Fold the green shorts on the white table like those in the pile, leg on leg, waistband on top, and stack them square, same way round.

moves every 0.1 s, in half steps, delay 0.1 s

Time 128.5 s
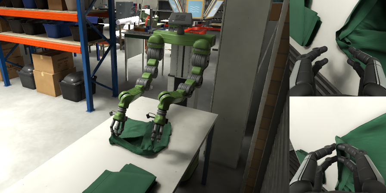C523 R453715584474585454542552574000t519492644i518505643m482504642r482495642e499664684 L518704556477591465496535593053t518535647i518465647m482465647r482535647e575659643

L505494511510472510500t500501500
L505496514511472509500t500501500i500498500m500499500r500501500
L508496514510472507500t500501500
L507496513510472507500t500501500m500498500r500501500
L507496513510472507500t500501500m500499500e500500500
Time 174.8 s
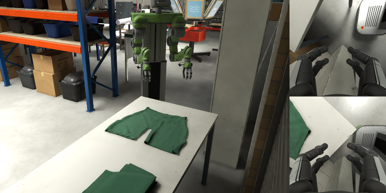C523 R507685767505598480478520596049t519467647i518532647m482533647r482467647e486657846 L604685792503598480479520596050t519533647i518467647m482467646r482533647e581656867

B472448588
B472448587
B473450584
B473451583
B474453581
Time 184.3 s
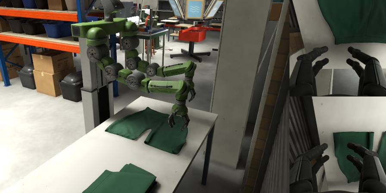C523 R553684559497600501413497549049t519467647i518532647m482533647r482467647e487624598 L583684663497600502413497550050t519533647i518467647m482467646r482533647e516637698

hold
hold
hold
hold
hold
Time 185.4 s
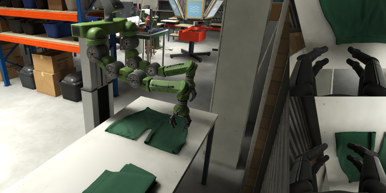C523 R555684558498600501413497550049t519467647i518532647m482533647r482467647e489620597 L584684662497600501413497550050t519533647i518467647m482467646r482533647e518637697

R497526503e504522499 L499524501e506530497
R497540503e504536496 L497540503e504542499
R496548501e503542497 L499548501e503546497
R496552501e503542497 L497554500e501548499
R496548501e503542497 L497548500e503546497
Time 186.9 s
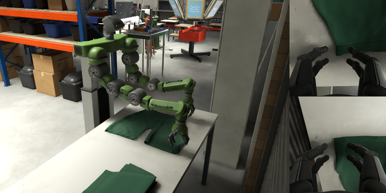C523 R555716558497600501413497550049t519467647i518532647m482533647r482467647e489652597 L584716662497600501413497550050t519533647i518467647m482467646r482533647e518669697

L499500501
hold
hold
hold
R496500501 L497500500
R496504501 L497504500
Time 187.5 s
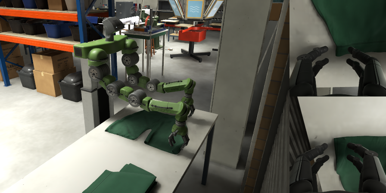C523 R555717558498600501413497550049t519467647i518532647m482533647r482467647e489654597 L584718662497600501413497550050t519533647i518467647m482467646r482533647e518671697

R497508503 L496508499
R496510504500502500500 L496510499
R496510504 L496510499
R497510503 L497510500
R497508503 L497510500
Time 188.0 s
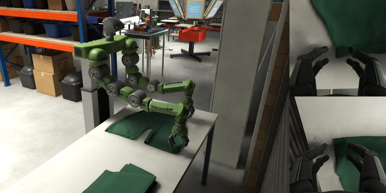C523 R554720559497600501414497550049t519467647i518532647m482533647r482467647e489655597 L583720662497600501413497550050t519533647i518467647m482467646r482533647e518672696

R496510504 L497510500
R496510504 L496510499
R497510506 L496512499
R499508504 L496512499
R497510503 L496510499
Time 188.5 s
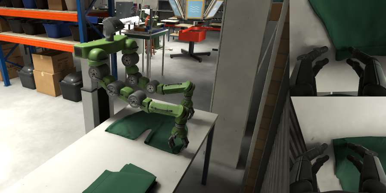C523 R554723559497600501414497550049t519467647i518532647m482533647r482467647e489656597 L583722661497600501413497550050t519533647i518467647m482467646r482533647e517673696

R497510503503500500500 L497510497
R496510504 L497510500
R496508501500500500500 L497510500
R496510501 L499510501
R497508503 L499510501
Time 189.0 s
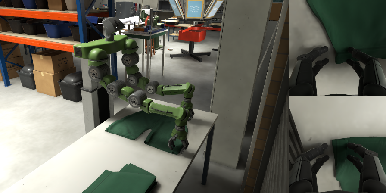C523 R555726559497600502414496550049t519467647i518532647m482533647r482467647e489656597 L583726661497600501413497550050t519533647i518467647m482467646r482533647e517675696

R497510503 L499510501
R496510501 L497510500
R496508501 L497508500
R496506501 L497506500
R494506503i500501499 L499506501
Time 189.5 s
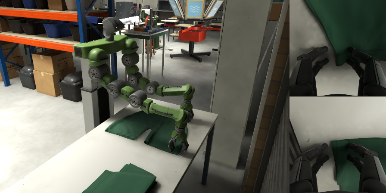C523 R555729559497600502414496550049t519467647i518533647m482533647r482467647e490655596 L583729661497600501413497550050t519533647i518467647m482467646r482533646e517676696

R494508503 L499510501
R496510501
R497498503 L499500501
Rr500499500
Lr500500501
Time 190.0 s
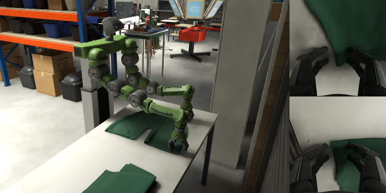C523 R555729559498600502414497550050t519467647i518533646m482533647r482467646e490655596 L583729661498600501413497550050t519533647i518467647m482467646r482533646e517676696

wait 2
R496498501i500500501
R496500501 Lt499500499
R496502501 L497502500
R494506503 L497504500
R494508503i500499500
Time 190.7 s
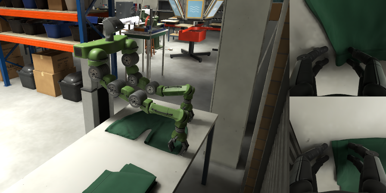C523 R555729559497600502414496550050t519467647i518533647m482533647r482467646e490655596 L583729661497600502413497550050t518533646i518467647m482467646r482533647e517676696

L499506501t501500501
hold
Lt501497501i500503500m500503500r500497500
Rt500510498i500486497m500486497r500514498 Lt500490498i500515497m500515497r500484497
Rt500520494i500472491m500472491r500528492 Lt500479494i500531490m500531490r500469490
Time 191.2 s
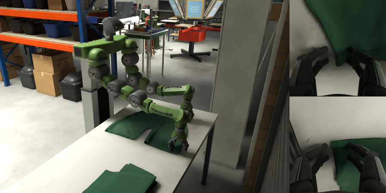C523 R555729559497600502414497550050t519467647i518533647m482533646r482467646e490655596 L583729661497600502413497550048t519532647i518468647m482468646r482533647e517676696

Rt500528490i500462485m500462485r500538485 Lt500475491i500536486m500535486r500463486
Rt500524491i500468486m500468486r500532486 Lt500481494i500525490m500525490r500473490
R496500501t500511498i500487497m500487497r500513496 L499500501t500493499i500507500m500507500r500491499
R494502503t500502503i500500504m500497503r500503502 L496500501t500499502i500498503m500502502r500497501
R494504503t500496504i500507506m500505505r500495504 L496504501t500501502i500496504m500500503r500500502
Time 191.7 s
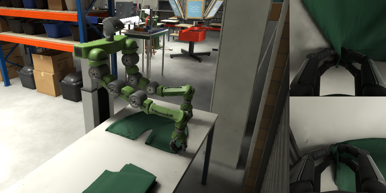C523 R555730559497600502414497550000t519489642i518505639m482507640r482491641e490655596 L583730660497600501413497550001t519512642i518495640m482492641r482509641e517676696

R496508504i500508505m500506504r500495503 Lt500501502i500495503m500499502r500501502
Rt500496503i500506504r500497503 Lt500503502i500495503m500498502r500502502
Ri500506503m500506503r500497502 L499506501t500503502m500498501r500503502
R494510503i500506503 Lt500503502i500497502m500497502r500503502
R493510504t500495502i500506503m500506503r500496502 L499508501t500503502i500497501r500504502
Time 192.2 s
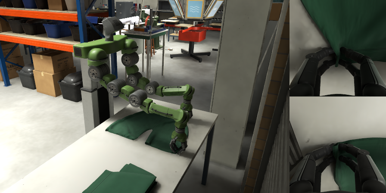C523 R555730559498600501414497550004t519489644i518509643m482510643r482488644e490654596 L583729660498600501413497550007t519512644i518489644m482489644r482509643e517676696

R493510504t500492502i500509503m500509503r500493502 Lt500506503i500494502m500494502r500508503
R494508503t500489502i500513503m500512503r500490502 Lt500510503i500490502m500491502r500512503
Rt500489502i500514503m500513503r500489502 L497506503t500511502i500490501m500489501r500513502
Rt500490502i500513503m500513503r500490502 Lt500511502i500491501m500490501r500513502
Rt500492501i500512502m500511502r500491501 Lt500510501i500493500m500491500r500511502
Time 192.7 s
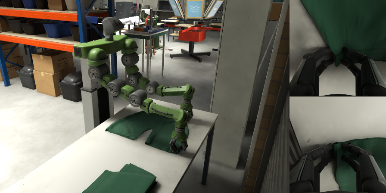C523 R555729559498600502414497550021t519480646i518517645m482518645r482481646e491654596 L583729660498600501413497550024t519519646i518480646m482480646r482518645e517676696

R493510504t500493501i500511502m500510502r500492501 Lr500510502
R493510504i500510502m500509502r500493501 L497506500t499507501i500496500m500495500r500508502
Rt500498500i500503501m500502501r500499500 Lt500502501i500499500m500499500r500503501
R493508504t500510497i500486496m500486496r500515496 Lt500490498i500516496m500516496r500486497
Rt500522492i500470488m500470488r500530488 Lt500477492i500532487m500532488r500470488
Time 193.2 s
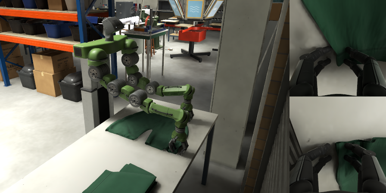C523 R555729559497600502414497550034t519474646i518525646m482524646r482475646e490654596 L583729660497600501413497550035t518526646i518474646m482474646r482524646e517676696

Rt500530487i500459479m500459478r500541478 Lt500470486i500541478m500541478r500459478
Rt500524489i500468483m500468482r500532482 Lt500475488i500532482m500532482r500467481
Rt500516493i500479490m500475487r500525487 L499500501t500483493i500521489m500524488r500476488
R497500503t500513495i500483493m500479491r500520491 L497502503t500487495i500517492m500519491r500480491
R497504503t500510497i500487495m500483494r500516494 Lt500490497i500514495m500516494r500483494
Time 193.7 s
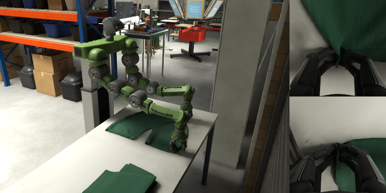C523 R555730559497600502414496550000t519490642i518505640m482508641r482492641e490655596 L583730660497600501413497550000t518510642i518494641m482492641r482508641e517676696

R497506503t500507498i500491497m500488496r500512496 Lt500493498i500510497m500512496r500488496
R494508503t500503500i500496500m500493499r500507499 L499506501t500496500i500505500m500507499r500493499
Rt500508498i500490497m500487495r500513495 Lt500492497i500510496m500513495r500488495
Lt500493498i500509497m500511496r500489496
Rt500515493i500481490m500478488r500523488 Lt500486493i500518491m500520490r500480490
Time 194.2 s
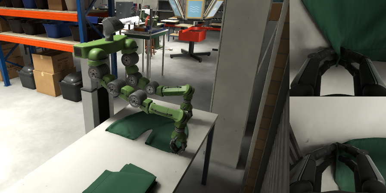C523 R555730559498600502414497550000t519490644i518506642m482508643r482491643e490655596 L583729660498600501413498550000t518510644i518494643m482491643r482508643e517676696

Rt500520489i500474485m500471483r500530483 L499506501t500480490i500526485m500528484r500472484
R494508503t500523487i500471481m500468479r500533479 Lt500477487i500529481m500532480r500468480
Ri500470481m500467479 Lt500476486i500530480m500533479r500467479
Rt500523486r500533478 L499504501t500476486i500531479r500467478
Rm500466478
hold
R494508503
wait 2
R493496504 L497498503
R491482506 L496490501
R490462507 L494480503
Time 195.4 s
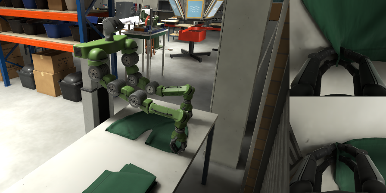C523 R554730559497600502414497550000t519491644i518506642m482508643r482492643e490656596 L583729661497600501413497550000t519509644i518494643m482492643r482507643e517676696

R486446508 L493470504t500476486
R480438511 L490464507
R479436512 L487464507m500533478
R479438512499500499500 L486466508500500497500
R474440514497500497500 L486464508497500494500
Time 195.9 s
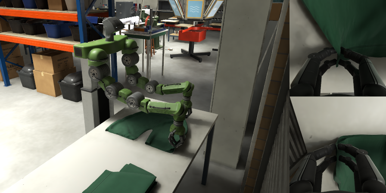C523 R551717561498600502414497550000t519491644i518506642m482508643r482492643e486659599 L581722661498600501413497550000t519509644i518494643m482492643r482507643e516674697

R469442517497500494500 L484464510494500491500
R466440519496500493500 L483464511494500491500
R462442521494500491500 L481470512496500490500
R460446522494500491500 L481474512496500490500
R459452523496500493500 L483478511494500491500
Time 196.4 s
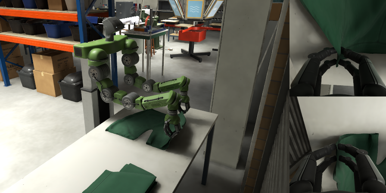C523 R544702565504600498414505550000t519491644i518506642m482508643r482492643e477662604 L577713664505600497413506550000t519509644i518494643m482492643r482507643e509674701

R457456525494500491500 L486480511493500490500
R456460526493500490500 L486484511493500490500
R453462529493500487500 L484484510495500489500
R451464530492500486500 L484486510495500489500
R449468530490500484500e434502539 L484486510493500490500e487512507
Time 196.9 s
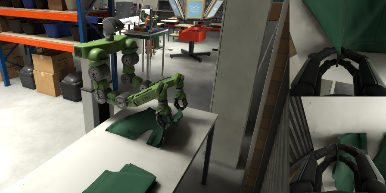C523 R533690572514599492415517550000t519491644i518506642m482508643r482492643e465665611 L574709666515599492414517549000t519509644i518494643m482492643r482507643e502677705

R449474530492498486500 L487490510494500491500
R453478529493500487500r500534478 L489492508494500491500
R460484525493500490500 L490498507496500493500
R471488519496500493500 L493496504497500494500
R484494510
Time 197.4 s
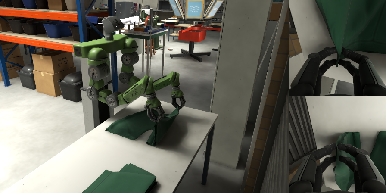C523 R522684579527595485418531548000t519491644i518506642m482508643r482492644e449668620 L571706668522597487416525548000t519509644i518494643m482492643r482507643e496681708

R494498503500500500500
L499500501
R499500501
hold
L499498501
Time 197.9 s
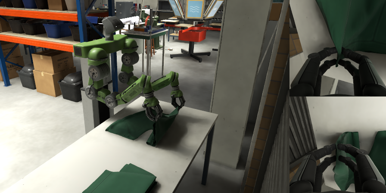C523 R520683580529594484418533548000t519491644i518506642m482508643r482492644e447669621 L571706668523596487417527548000t519509644i518494643m482492643r482507643e496681708

hold
L499498501
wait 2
B499500500
L499498501 B492500500
B479500500
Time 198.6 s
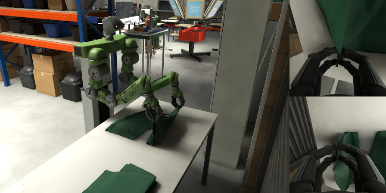C523 R520683580528594484418533548000t519491644i518506642m482508643r482492644e447669621 L571706668523596487417527548000t519509644i518494643m482492643r482507643e495681709

L496496504499500499500 B464500500
B452500500
B443500500
B438500500
B438500500
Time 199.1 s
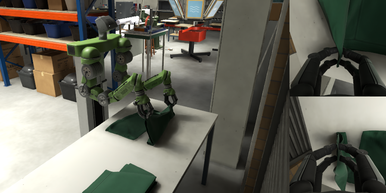C523 R503683590529594484418533548000t519491644i518506642m482508643r482492644e430669631 L554706678524596486417527548000t519509644i518494643m482492643r482507643e478681718

B443500500
B451500500
B462500500
B476500500
B490500500
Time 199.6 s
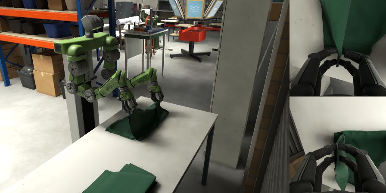C523 R478683604529594484418533548000t519491644i518506642m482508643r482492644e406669644 L529706692524596486417528548000t519509644i518494643m482492643r482507643e454681732

hold
hold
L501502499
hold
hold
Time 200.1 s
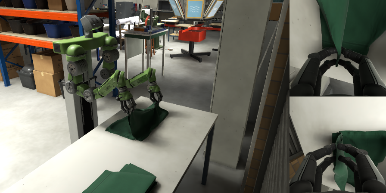C523 R477684604528595484418532548000t519491644i518506642m482508643r482492644e404669646 L528707692523596487417527548000t519509644i518494643m482492643r482507643e452682733

hold
hold
hold
hold
hold
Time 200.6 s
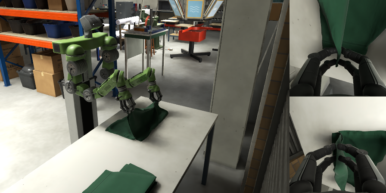C523 R476683605528594484418533548000t519491644i518506642m482508643r482492644e404669646 L527706693524596486417527548000t519509644i518494643m482492643r482507643e452682733

hold
hold
hold
hold
hold
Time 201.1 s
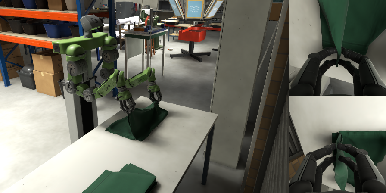C523 R476683605529594484418533548000t519491644i518506642m482508643r482492644e404669646 L527706693524596486417527548000t519509644i518494643m482492643r482507643e452682733

R496500501
R486504508499500496500 L494498503497500497500
R473510515496500493500 L491498506496500493500
R460520522493500490500 L487502507495500489500
R451528528493500487500 L484502507493500487500
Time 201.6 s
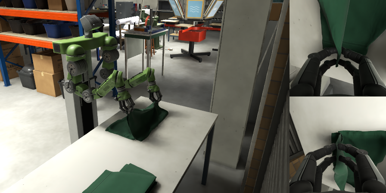C523 R474684606531593482419536547000t519491644i518506642m482508643r482492644e401672648 L527706693526595485417530547000t519509644i518494643m482492643r482507643e450683734

R446534530490500484500 L483506508492500486500
R443538530489500483500 L481508510490500484500
R443542533489498483500 L480512511490500484500
R446544530492498483500 L479512512490500484500
R447546529493500484500 L479514512492500483500
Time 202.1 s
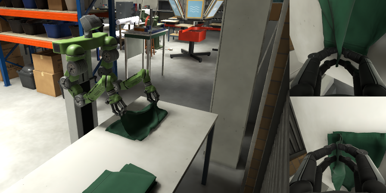C523 R461693613544586474425551543000t519491644i518506642m482507643r482491644e380687659 L523708695538590478422544545000t519509644i518494643m482492643r482507643e440689740

R450546526492500486500 L479514512490500481500
R453548526490500487500 L477518511489500483500
R454552525492500489500 L476520512490500484500
R456556526495500489500 L477526514492500483500
R459558523495500489500 L477532514492500483500
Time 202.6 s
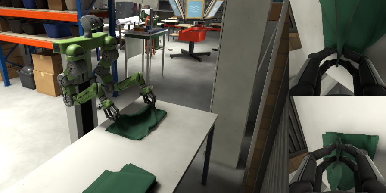C523 R448706620554578469432563539000t519491644i518506642m482507643r482491644e355692674 L518712698551581471429558540000t519509644i518494643m482492643r482507643e424695748

R462556521495500489500 L477536514490500484500
R467554518493500490500 L479536512490500484500r500467478
R474544514494500491500 L483532511493500487500
R481534510496500493500 L486524508494500491500
R490518504 L493512504
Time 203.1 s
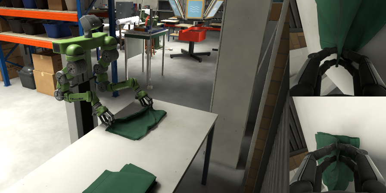C523 R439720626561571465438570535000t519491644i518506642m482507643r482491644e335685685 L513721701561571465438570536000t519509644i518494643m482492643r482507643e408696756

Lm500534478
hold
hold
L500500500i500532478
hold
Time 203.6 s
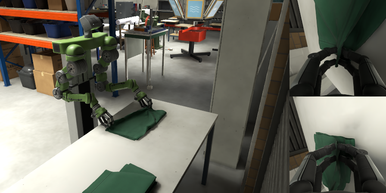C523 R438722626562570464440572535000t519491644i518506642m482507643r482491644e333683686 L512722701562570464440572535000t519509644i518494643m482492644r482507643e406696757

R503500497 L500502500
hold
hold
hold
R497502503503500503500 L499502499503500503500
R493504504503500506500 L499504499503500506500
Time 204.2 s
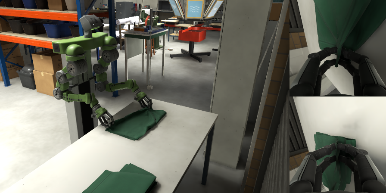C523 R439723626562570465439571535000t519491644i518506642m482507643r482491644e333684686 L512723701562570464439571535000t519509644i518494643m482492644r482507643e406696757

R491504503504500507500 L499504499504500507500
R491504503506500509500 L497506500504500507500
R493504504506500509500 L497506500506500509500
R493504504504500507500t500521488i500473483m500470481r500532480 L497506500506500509500i500532479m500533478
R494502503503500506500t500515493i500480490m500478488r500524487 Lt500483491i500524486m500526486r500475486
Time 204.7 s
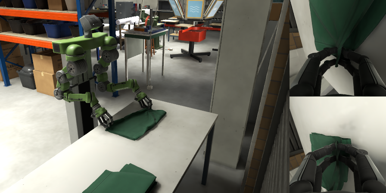C523 R437724627558575467435566538000t519491644i518506642m482507643r482491644e335684686 L511724701558575467435567537000t519509644i518494643m482492644r482507643e408696756

Rt500512495i500484493m500482491r500520490 Lt500497499i500505498m500507498r500494498
R500496500t500508497i500490496m500488495r500514494 L500498500t500508502i500490503m500492502r500509503
Rt499500500i500502501m500500501r500502499 L500496500i500489504m500491503r500510503
R500494500t500489502i500515504m500513503r500488502 L500492500t500514502i500482503m500484502r500517502
R500492500t500494502i500511504m500509503r500492502 L500492500t500504501i500493501m500493501r500507501
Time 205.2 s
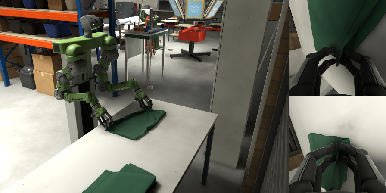C523 R436724627556577468434564538000t519490645i518506643m482508644r482491645e335685686 L511724701556576468434565538010t519514646i518488645m482487645r482512646e410696755

R497492500t500489501i500515503m500515502r500487502 L499494501t500506500i500492500m500493500r500507500
R496494501t500492500i500511501m500511501r500490501 L497496503t500504500i500495500m500495500r500505500
Ri500508500m500508500 Lm500496500
Lr500503500
hold
